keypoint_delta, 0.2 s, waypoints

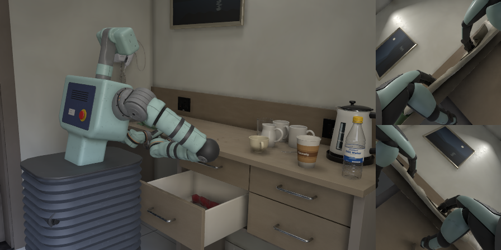R -4 439 1664, 50 61 61, 40 -79 47, 62, tips 13 3 104, 18 77 105, 4 78 105. L -87 438 1769, 65 61 45, -49 79 -36, 64, tips 13 -1 105, 18 -78 106, 4 -77 105. Base. Camera 1259, 0 20 98, 100 -2 0

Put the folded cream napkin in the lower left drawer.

R500495501505489506494514492t500509500i500491500m500492500 L499495498503494502494510496t500495500i500505500m500508500 B500500500
